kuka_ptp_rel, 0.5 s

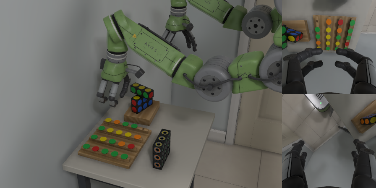R joints 9 -26 84 55 119 149 61, 460 -260 966, 0 0 -100, 65 76 0, 126, tips 18 -74 147, 18 74 147, -18 74 147, -18 -74 147. L joints -9 3 49 62 50 -135 -32, 567 123 943, 13 0 -99, 2 100 0, 30, tips 18 23 131, 18 -23 130, -18 -23 130, -18 23 130. Torso joints 756. Base. Camera 156 949 1518, 31 -80 -52, -94 -35 -2

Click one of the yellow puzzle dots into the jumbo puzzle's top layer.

L: PTP_REL {A1 -0.92, A2 -2.79, A3 -8.43, A4 3.45, A5 -8.75, A6 13.04, A7 -8.22}
L: GRIP(30.2)
